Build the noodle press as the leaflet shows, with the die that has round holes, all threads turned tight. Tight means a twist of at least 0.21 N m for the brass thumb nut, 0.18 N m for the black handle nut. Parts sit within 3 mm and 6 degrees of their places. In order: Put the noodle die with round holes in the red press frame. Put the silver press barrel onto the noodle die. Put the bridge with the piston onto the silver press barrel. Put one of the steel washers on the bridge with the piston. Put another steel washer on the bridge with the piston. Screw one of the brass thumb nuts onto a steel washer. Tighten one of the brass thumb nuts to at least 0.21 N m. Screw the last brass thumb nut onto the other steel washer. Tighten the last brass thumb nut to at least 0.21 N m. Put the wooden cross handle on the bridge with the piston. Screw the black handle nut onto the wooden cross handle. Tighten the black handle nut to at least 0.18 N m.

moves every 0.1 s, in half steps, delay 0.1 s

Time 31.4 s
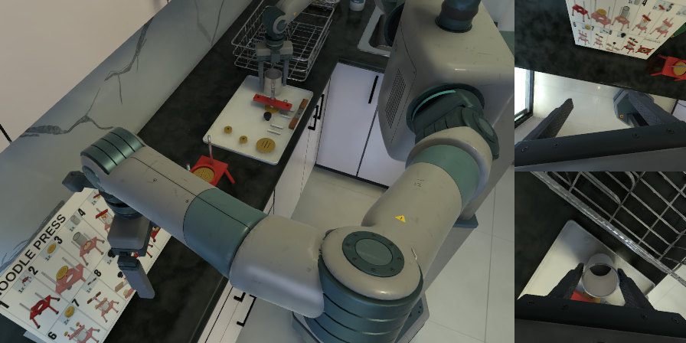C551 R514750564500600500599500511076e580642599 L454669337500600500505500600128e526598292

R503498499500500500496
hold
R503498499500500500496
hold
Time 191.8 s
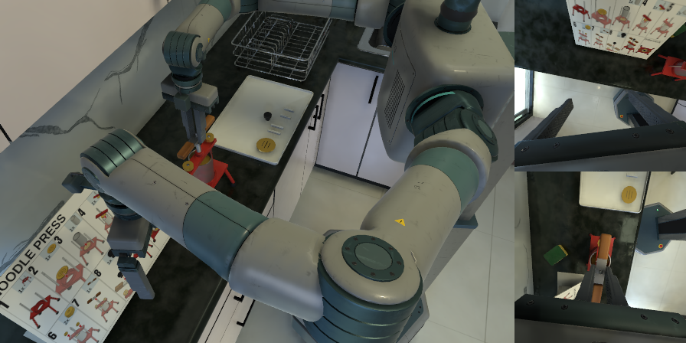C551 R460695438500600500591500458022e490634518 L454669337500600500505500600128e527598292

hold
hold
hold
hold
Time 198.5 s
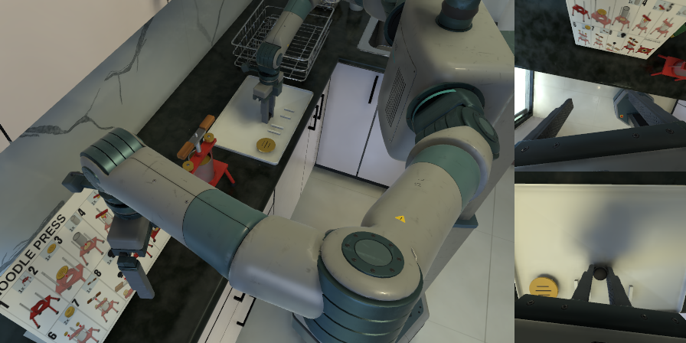C551 R509758525501600500551500586028e554658589 L454669337500600500505500600128e526597292

hold
hold
hold
hold
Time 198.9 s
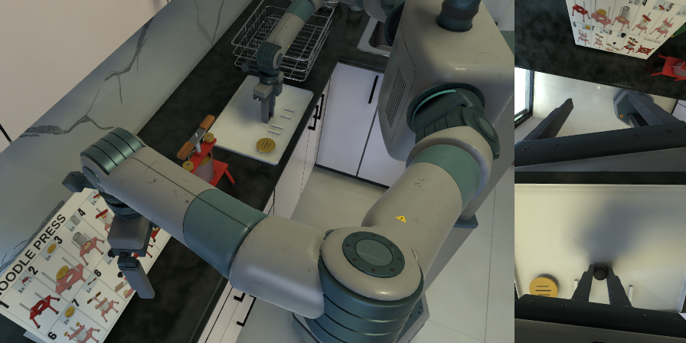C551 R509758525500600500551500586028e557662589 L454669337500600500505500600128e526597292

R501480498
R500458496
R498426484501494503500
R497404469500486500500
R493392446500474500500
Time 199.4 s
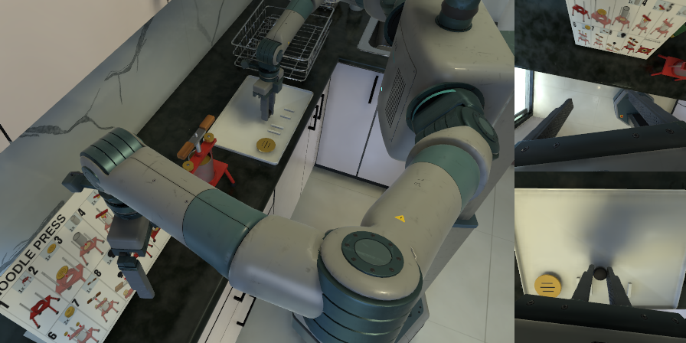C551 R508751523500600500550500587028e556659590 L454669337500600500505500600128e526597292

R487388428500464500500
R483394412501456498500
R480398404501450498500
R478406397501446498500
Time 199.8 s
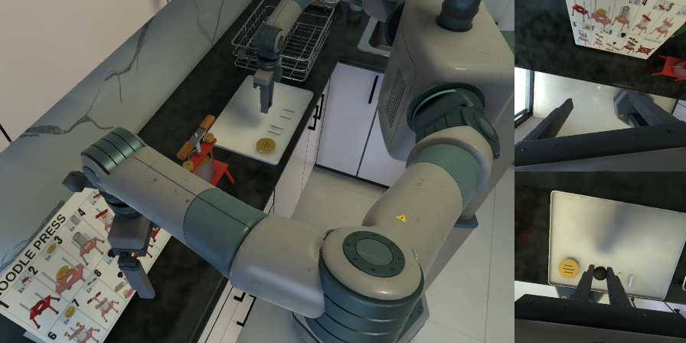C551 R507735514499600500535500594028e549657587 L454669337500600500505500600128e526597292

R477410394500442500500
R477414390500440500500
R476416387500438500500
R473420384500438500500
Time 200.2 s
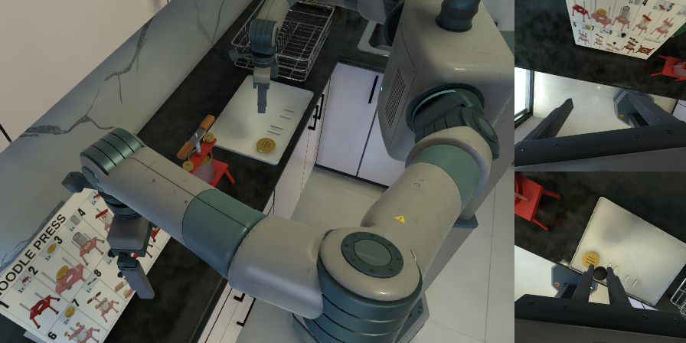C551 R502718494500600500499500600028e526654573 L454669337500600500505500600128e527597292

R471424383500438500500e389464400
R466428384498436499500e397460395
R466430384500436500500
R462432384498436499500
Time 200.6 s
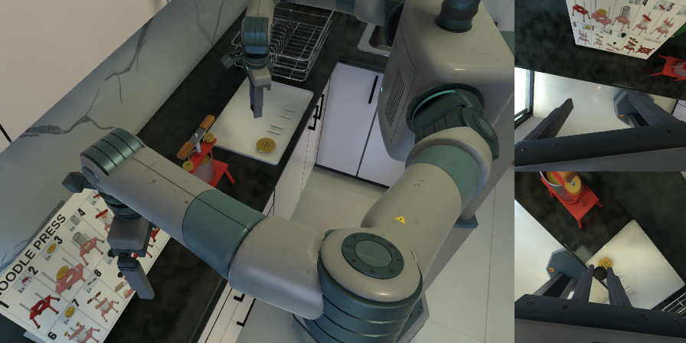C551 R497706475500600500464500593028e509647556 L454669337500600500505500600128e527597292

R458434382499438502500
R452438387499440502500
R446444391499444502500e441444393
R441456410498456499500e457436414
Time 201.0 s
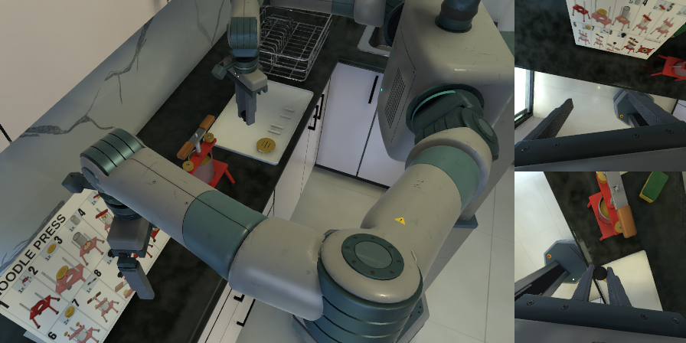C551 R490696456500600500434500575028e497640537 L454669337500600500505500600128e527597292

R437468432497470501500
R435472457
R434474472499494502500
R433478480
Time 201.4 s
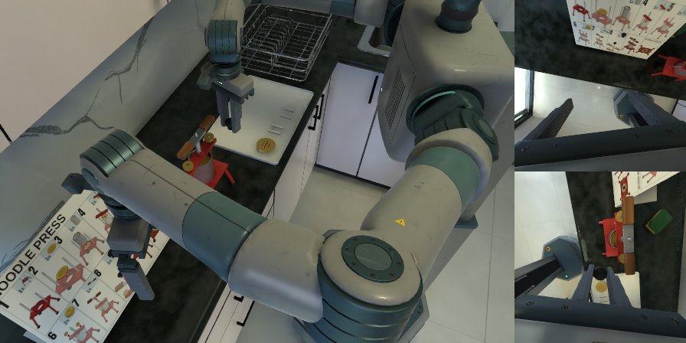C551 R481691445501600500422501563028e493634528 L454669337500600500505500600128e527597292

R433488480
R433496480
R435498481
R441498485
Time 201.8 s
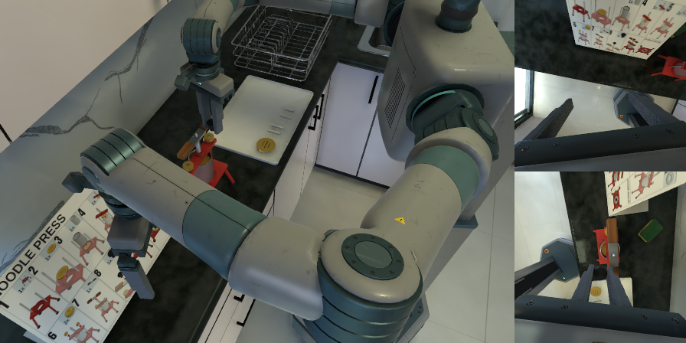C551 R469688441501600500422501562028e491632522 L454669337500600500505500600128e527597292

R453498488
R470498495
hold
hold
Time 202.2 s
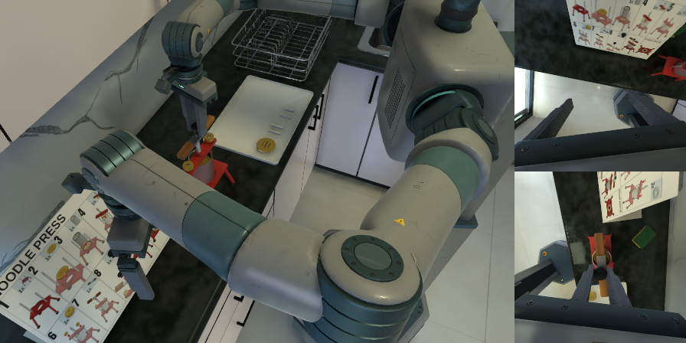C551 R460688438501600500422500562028e490631517 L454669337500600500505500600128e527597292

hold
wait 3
R503498503
R505498504
hold
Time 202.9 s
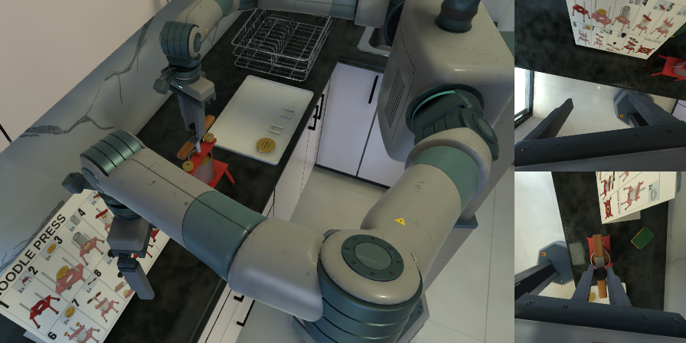C551 R460688438500600500422500562028e490631517 L454669337500600500505500600128e527597292

hold
hold
R503498503500494500500
R503500503499488502500
R503500503499484502500
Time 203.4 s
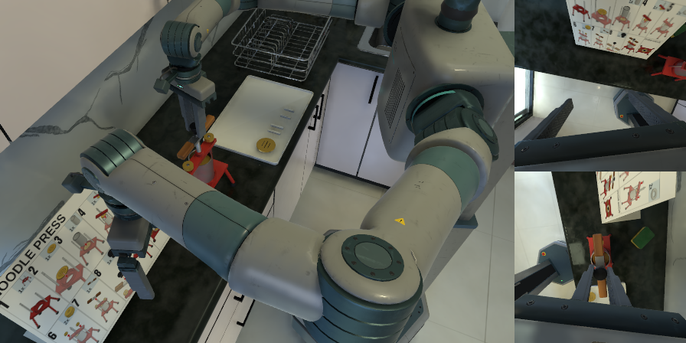C551 R460688438500600500421500562028e490631517 L454669337500600500505500600128e527597292

R503502503499482502500
R503504503500486500500
R503508503500488500500
R503512503
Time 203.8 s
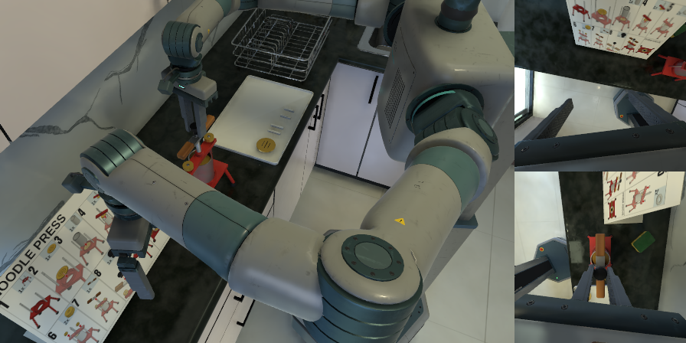C551 R460689438500600500416500554028e490632518 L454669337500600500505500600128e527597292

R503514503
R503512503
hold
hold
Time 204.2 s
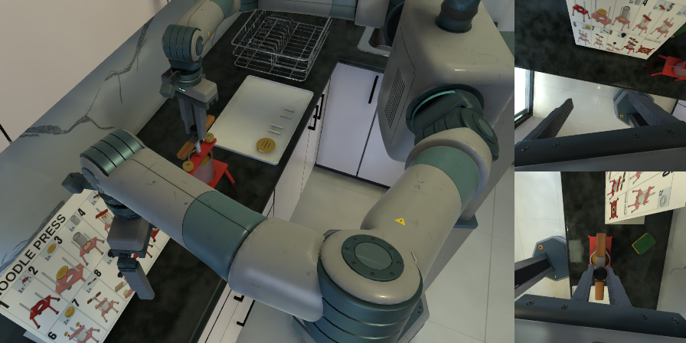C551 R460691439499600500414500552029e490633518 L454669337500600500505500600128e527597292

R506502502500546500490
R506502502500594500500
R506502502498632499500
R506502502498644499500
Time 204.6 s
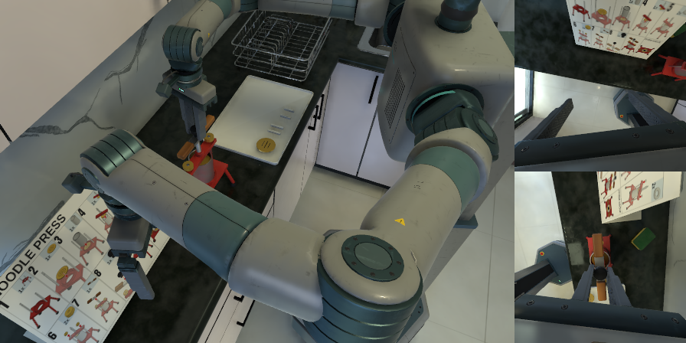C551 R460691439499600500433500574028e490633518 L454669337500600500505500600128e527597292

R506502502498646499500
R506502502498648499500
R504502501498648499500
R504502501498648499500
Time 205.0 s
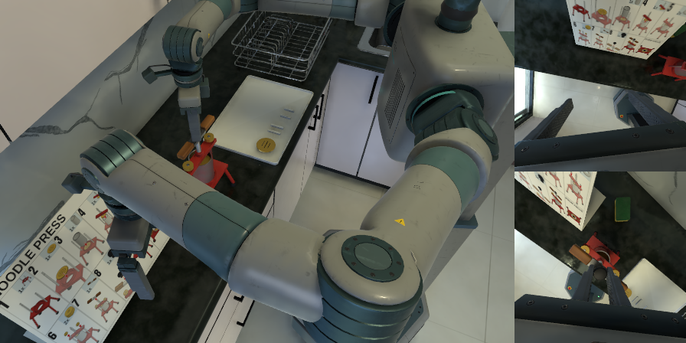C551 R460691438499600500509500600028e490634518 L454669337500600500505500600128e527597292

R504502501498648499500
R503502503498648499500
R503502503498648499500
R503502503498648499500
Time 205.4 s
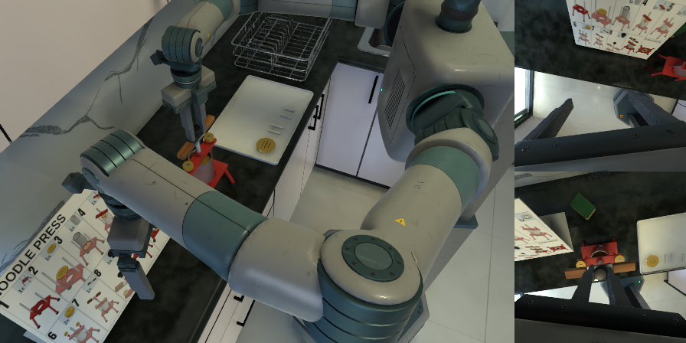C551 R460691438500600501573500569028e490634517 L454669337500600500505500600128e527597292

R503502503500650500500
R505502504500650500500
R505502504500650500500
R505502504500648500500
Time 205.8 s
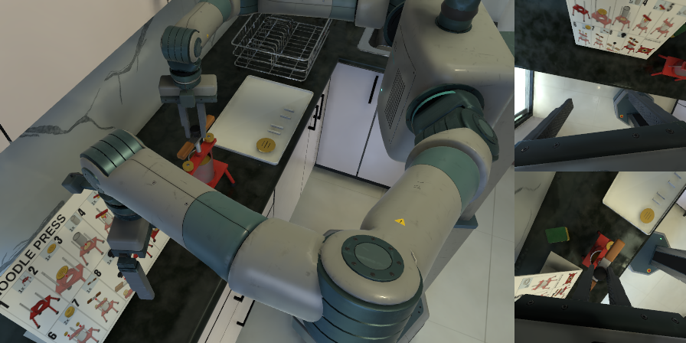C551 R460691438500600500598500482028e490635517 L454669337500600500505500600128e527597292

R505502504500648500500
R505502504500648500500
R505502504500648500500
R505502504500648500500
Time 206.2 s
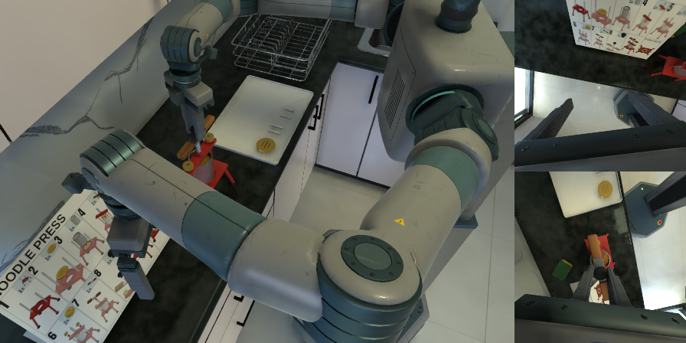C551 R459691438500600500552500415028e490636517 L454669337500600500505500600128e527597292

R505502504500648500500
R505502504500648500500
R505502504500648500500
R505502504500648500500
